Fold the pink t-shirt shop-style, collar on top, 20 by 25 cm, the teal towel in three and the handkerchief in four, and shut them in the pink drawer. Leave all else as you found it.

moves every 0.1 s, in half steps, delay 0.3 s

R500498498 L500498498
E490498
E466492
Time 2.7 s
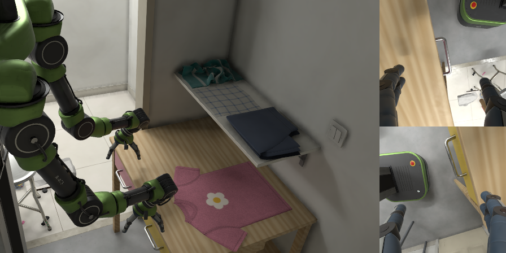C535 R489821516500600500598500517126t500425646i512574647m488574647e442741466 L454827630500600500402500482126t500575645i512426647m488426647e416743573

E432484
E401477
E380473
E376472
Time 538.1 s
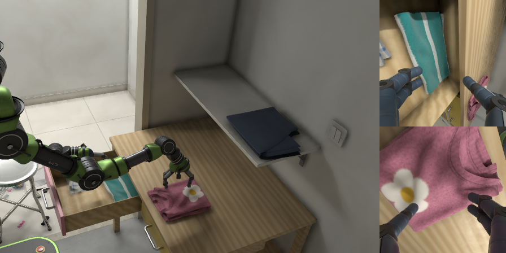C535 R521827587501600500400501495086t500448646i512551647m488551646e431775538 L430839620572568516567426510070t500544646i512457646m488457647e294796595

R498512499 L510498490500502493500
R498512499 L512498491500502493500
R498512499 L512498491500502493500t500501500i500499501m500499500
R498510499 L509498492502500494500
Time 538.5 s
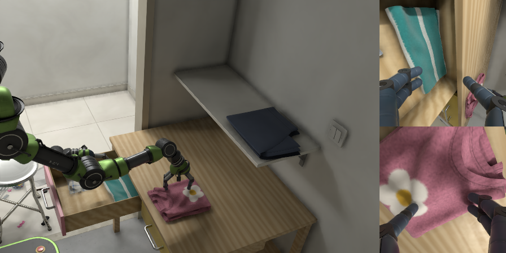C535 R522830587500600500400500496086t500448646i512551647m488551646e432774539 L432838619575564516564423508071t500545646i512457646m488457647e295796596

R498508499 L509500492502500494500i500499500
R498508499 L508498493502500494500
R498508499 L508498493502502494500
L505498494
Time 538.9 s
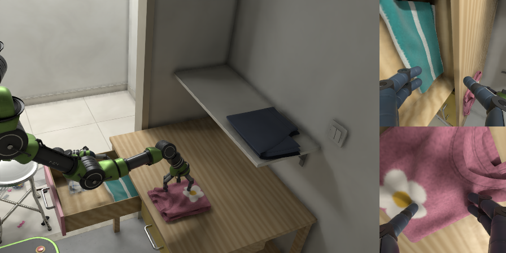C535 R522832587500600500400500496086t500448646i512551647m488551646e432774539 L434838617578561516560421507073t500545646i512455647m488456647e297797597

hold
hold
hold
Rt500499499
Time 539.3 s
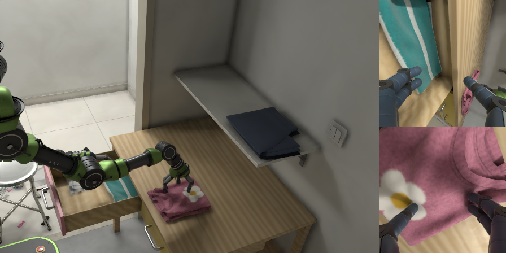C535 R522834587500600500400500496086t500448646i512551647m488551646e432774539 L436838616580558516558419506073t500546646i512455646m488456647e298797597

R498500499
R498502499
R498502499
R498504499499500502500
R498504499
R498504499
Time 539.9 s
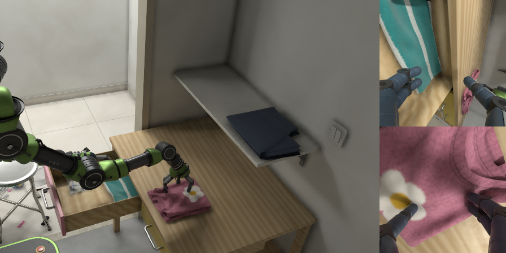C535 R522834587500600500400500496087t500447645i512551647m488551646e432774539 L436838616580558516558419506073t500546646i512455646m488456647e298797597

Rt500500501m500501500
R498502499
hold
hold
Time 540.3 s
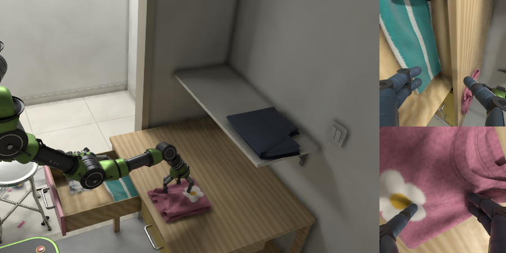C535 R522835587499600500400499496087t500447645i512551647m488551646e432773539 L436838616580558516558419506073t500546646i512455646m488456647e298797597

Rm500501501
Ri500501500
Rt500499500
R497502500
R496502502
R494502505
R492502507
R491502508t500502500i500498500m500499500
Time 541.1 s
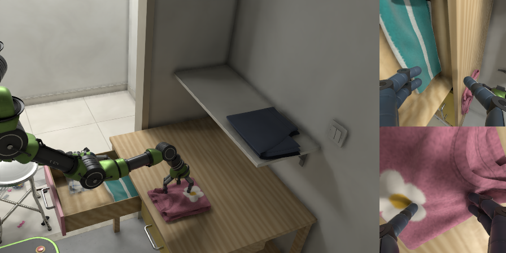C535 R522835587499600500400499496088t500447646i512552647m488552647e432773539 L436838616580558516558419506073t500546646i512455646m488456647e298797597

R493502510t500506500i500495500m500497500
R491502511t500507500i500495500m500496500
R489502514i500495500
R488500516t500504500m500497500
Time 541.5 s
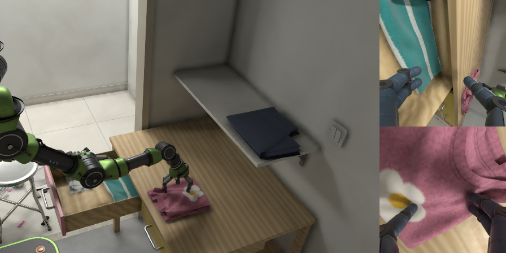C535 R521835588499600500400499496087t500447646i512551646m488552647e432773540 L436838616580558516558419506073t500546646i512455646m488456647e298797597

R487500517i500497500
R485500519
R484502521m500499500
R483500522502500501500
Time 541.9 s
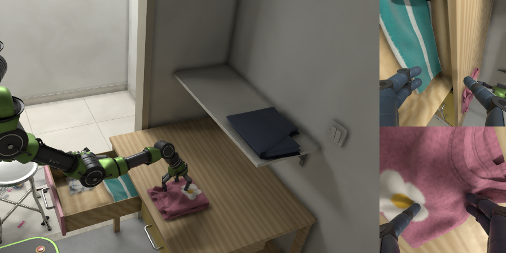C535 R519836591499600500400499496078t500452645i512547646m488548647e431773541 L436838616580558516558419506073t500546646i512455646m488456647e298797597

R485500523
R483500525
R483502525
R482500524t500501500
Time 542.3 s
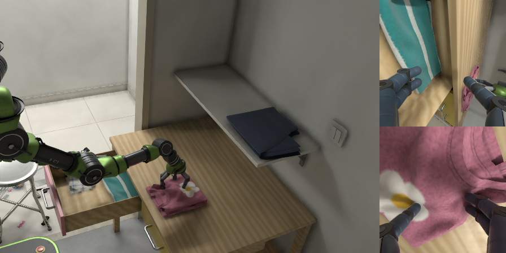C535 R517836594499600500400499496077t500452645i512546646m488547647e431773542 L436838616580558516558419506073t500546646i512455646m488456647e298797597

R482500524
R482500524
R483500525
R486500522
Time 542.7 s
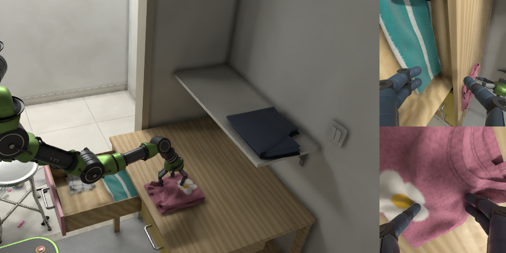C535 R514836599499600500400499496077t500452645i512546646m488547647e430772544 L436838616580558516558419506073t500546646i512455646m488456647e298797597

R487500517
hold
hold
hold
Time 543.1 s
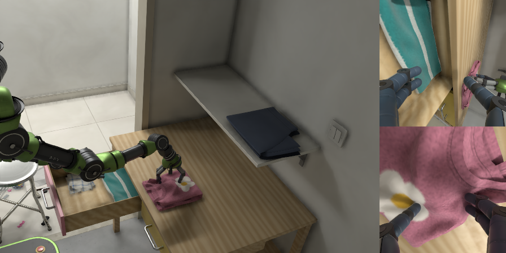C535 R512835603499600500400499496077t500452645i512546646m488547647e429771547 L436838616580558516558419506073t500546646i512455646m488456647e298797597

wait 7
R497502500
R495500504
R494500505
R492500507
R493500510
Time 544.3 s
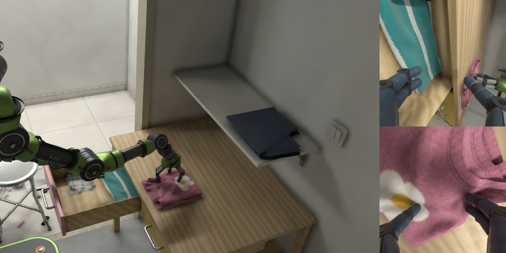C535 R511836604499600500400499496077t500452645i512545646m488547647e429771547 L436838616580558516558419506073t500546646i512455646m488456647e298797597

R491500511
R490500513
R489500511
R488500516
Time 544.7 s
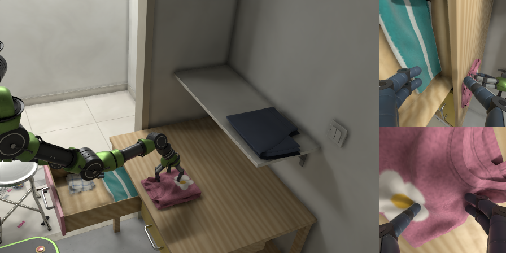C535 R510836605499600500400499496077t500452645i512545646m488547647e428771548 L436838616580558516558419506073t500546646i512455646m488456647e298797597

R487500517
R486500522
R485500523
R482500527
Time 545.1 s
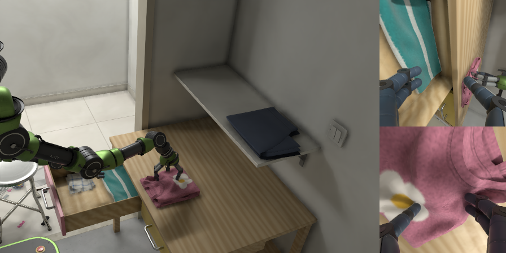C535 R509836607499600500400499496077t500452645i512545646m488547647e428770549 L436838616580558516558419506073t500546646i512455646m488456647e298797597

R481500528
R479500531
R479500531
R477500533
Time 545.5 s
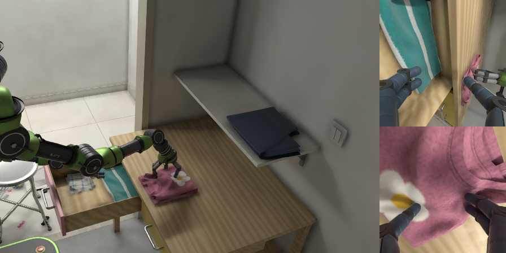C535 R507836612499600500400499496077t500452645i512545646m488547647e427769552 L436838616580558516558419506073t500546646i512455646m488456647e298797597

R476500535
R476500535
R476500535
R476500535
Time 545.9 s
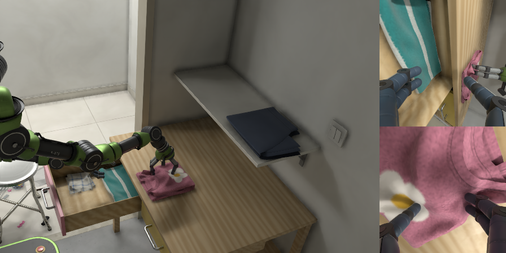C535 R503836617499600500400499496077t500452645i512545646m488547647e427767555 L436838616580558516558419506073t500546646i512455646m488456647e298797597

R477500533
R477500533
R477500530
R479500527
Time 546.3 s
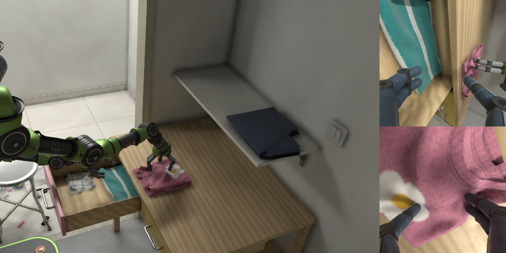C535 R499836624499600500400499496077t500452645i512545646m488547647e426763559 L436838616580558516558419506073t500546646i512455646m488456647e298797597

R479498524
R479500521
R478500519
R476500515
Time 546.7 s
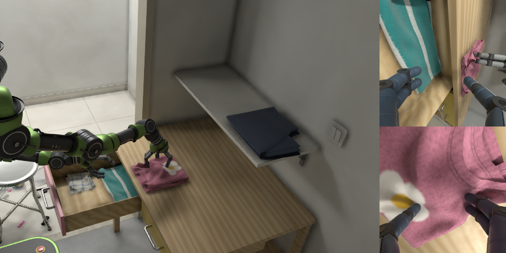C535 R496836629499600500400499496077t500452645i512545646m488547647e425759563 L436838616580558516558419506073t500546646i512455646m488456647e298797597

R473500515
R471500511
R471500508
R471500505
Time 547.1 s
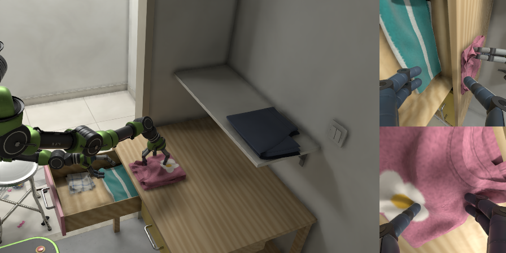C535 R492836633499600500400499496077t500452645i512545646m488547647e424757566 L436838616580558516558419506073t500546646i512455646m488456647e298797597

R472500504
R474500501
R478500499
R481500495
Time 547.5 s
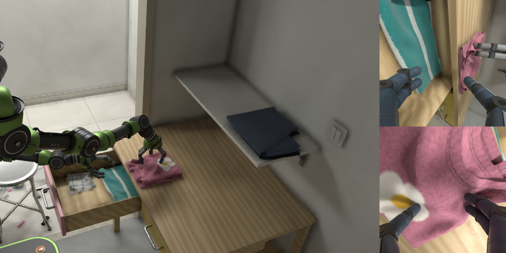C535 R487835635499600500400499496077t500452645i512545646m488547647e421760566 L436838616580558516558419506073t500546646i512455646m488456647e298797597

R482500494
R482500491
R482500491
R483500492
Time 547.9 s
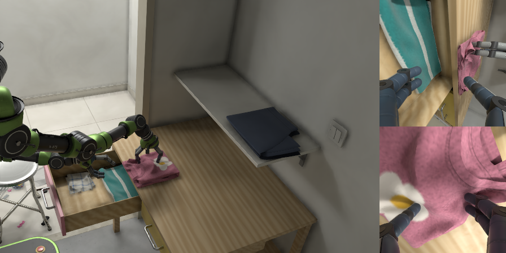C535 R484835636499600500400499496077t500452645i512545646m488547647e418764564 L436838616580558516558419506073t500546646i512455646m488456647e298797597

R483500492
R485500493
R485500493
R486500492
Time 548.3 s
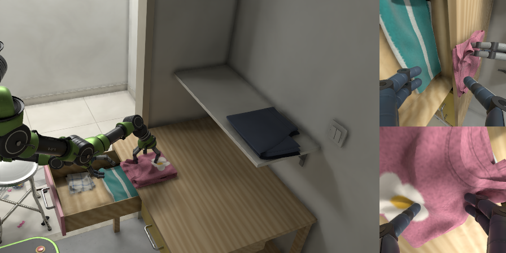C535 R481835635499600500400499496077t500452645i512545646m488547647e416768562 L436838616580558516558419506073t500546646i512455646m488456647e298797597

R486500492
R486500492
R489500491
R492500494
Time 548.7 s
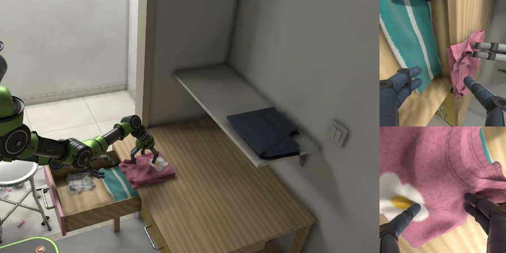C535 R478835634499600500400499496077t500452645i512545646m488547647e414771561 L436838616580558516558419506073t500546646i512455646m488456647e298797597

hold
hold
hold
hold
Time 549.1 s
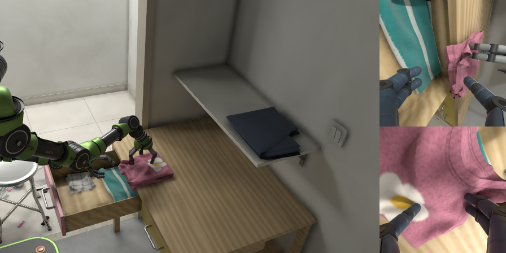C535 R477835633499600500400499496077t500452645i512545646m488547647e413773559 L436838616580558516558419506073t500546646i512455646m488456647e298797597

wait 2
R496500495
R492500494
R490500493
R492500494
R494500495 L500500500
R494500495
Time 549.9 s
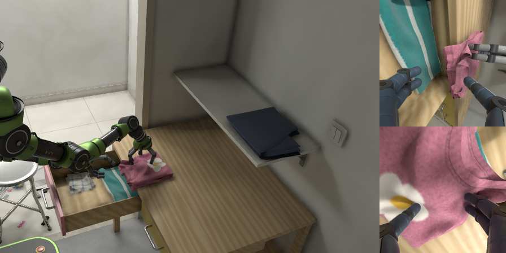C535 R476835632499600500400499496077t500452645i512545646m488547647e412773559 L436838616580558516558419506073t500546646i512455646m488456647e298797597

R495494496
R497488498500498497500 L498498499
R497476498
R498468496501498496500
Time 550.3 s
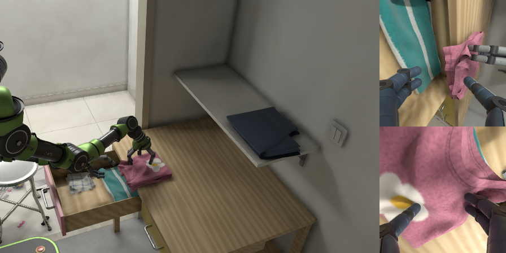C535 R475835632499600500400499496077t500452645i512545646m488547647e411774558 L436838617580558516558419506073t500546646i512455646m488456647e298797597

R500462497501498496500 L498498499
R499462494501498496500i500501500
R499466494501498496500t500499500
R499472494499498494500 L498500499
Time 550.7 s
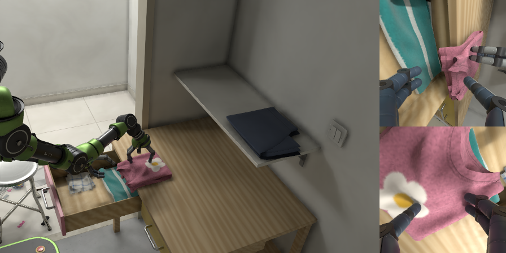C535 R475831631501600500400501495076t500453645i512545646m488547647e410776557 L436838617580558516558419506073t500546646i512455646m488456647e298797597

R500478493500496493500
R500482490503492490500 L498500499500498500500
R502486484503490487500
R501486478503490487500i500501500 L498498499t500501500m500499500
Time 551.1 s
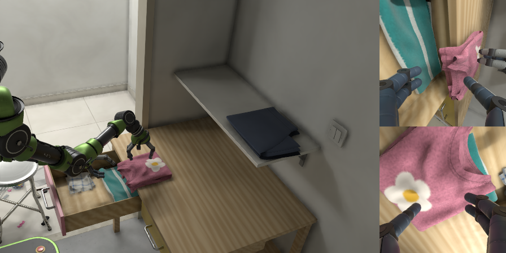C535 R475826631504600500400504493077t500453645i512546646m488547647e409777556 L436838617580558516558419506073t500546646i512455646m488456647e298797597

R502486474501490488500
R502486471501490488500
R503488470503490487500i500501500
R503490467504490488500t500499500i500502500m500501499 L500500500i500499500m500499500
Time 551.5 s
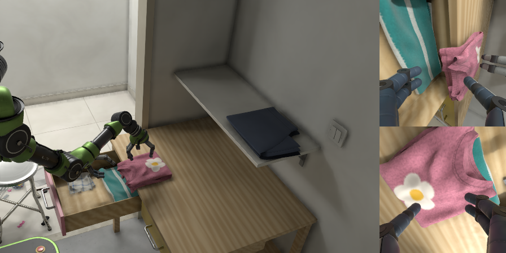C535 R475823628512599502402512487077t500452645i512546646m488547647e407781552 L436838617580558517558419507074t500546646i512455646m488456647e298797597

R502488464504490488500
R502488461501492488500t500498500i500502500m500502500
R502490461501492488500
R501492463503490487500t500498500 Lt500501500m500499500
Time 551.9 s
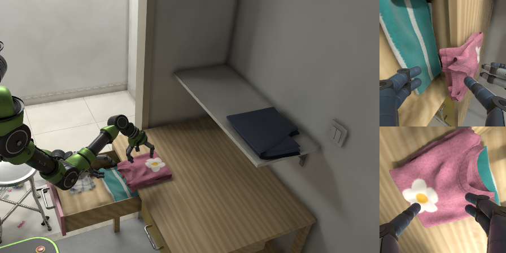C535 R476821623519598505404520481078t500452645i512547646m488547647e404786546 L436838617580558516558419507074t500546646i512455646m488455647e298797597

R500492464503490487500i500501500
R498492466503490487500m500501500 L498500499
R496492469503490487500i500501500
R493492472501490488500t500499500i500502500 Lt500501500i500499500m500499500
